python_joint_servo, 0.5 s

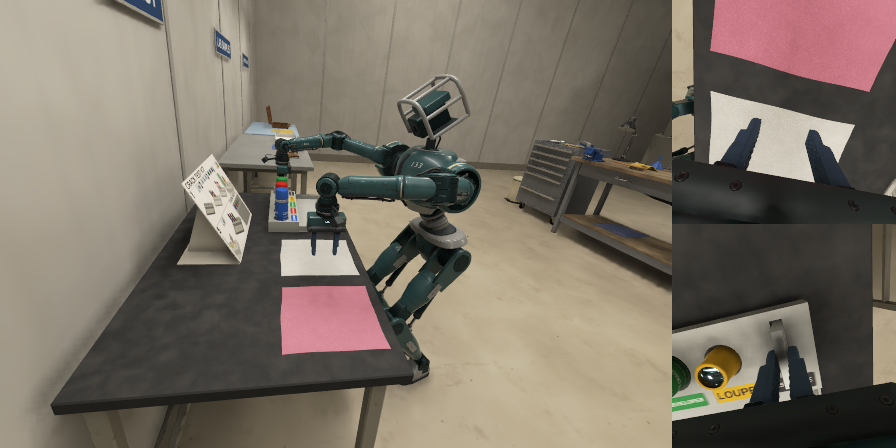R joints 106 53 -112 68 -78 84 -156, 545 -422 75, 2 0 -100, -19 -98 0, 11. L joints 107 40 -111 76 -74 84 -68, 552 265 90, -1 0 -100, 98 -19 -1, 54. Torso joints 284. Base. Camera 847 1042 541, -36 -85 -40, -93 35 8
right.servo_j([1.849, 0.931, -1.963, 1.188, -1.358, 1.462, -2.731])
right.gripper.move(0.011)
left.servo_j([1.868, 0.691, -1.938, 1.322, -1.299, 1.468, -1.193])
left.gripper.move(0.054)
torso.move(0.284)
base.move(0.000, 0.000, 0.000)

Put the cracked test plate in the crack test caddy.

right.servo_j([1.832, 0.932, -1.963, 1.190, -1.361, 1.445, -2.730])
right.gripper.move(0.028)
